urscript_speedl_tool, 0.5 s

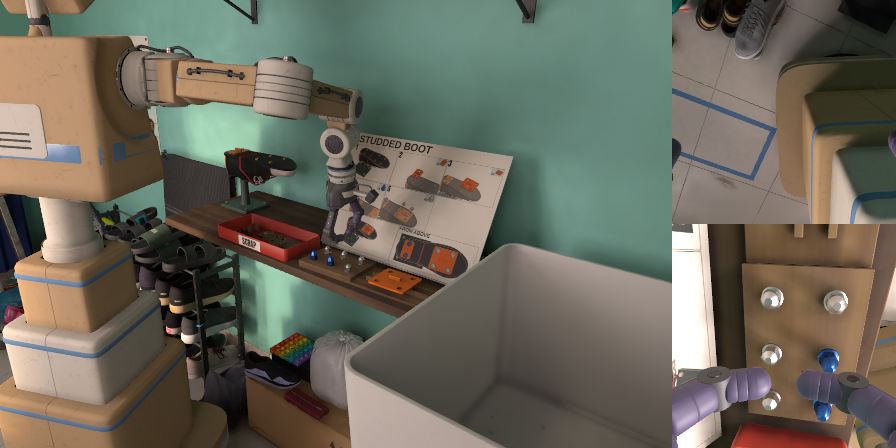R 21 444 1094, 5 99 15, -62 15 -77, 14, tips 0 -16 130, 0 15 131. L -741 542 1419, 0 100 0, 97 0 -26, 126, tips 0 75 146, 0 -74 147. Base. Camera 1269, 0 35 94, 100 0 0

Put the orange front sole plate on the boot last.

speedl(in_tool([0.233, 0.017, -0.009, -0.01, 0.10, -0.02]), a=5) # right
rq_move(227) # right
set_thumb([0.000, 0.000, 0.000]) # right
set_index([0.000, 0.000, 0.000]) # right
speedl(in_tool([0.000, 0.000, 0.000, 0.00, 0.00, 0.00]), a=5) # left
rq_move(0) # left
set_thumb([0.000, 0.000, 0.000]) # left
set_index([0.000, 0.000, 0.000]) # left
set_base([0.000, 0.000, 0.000])
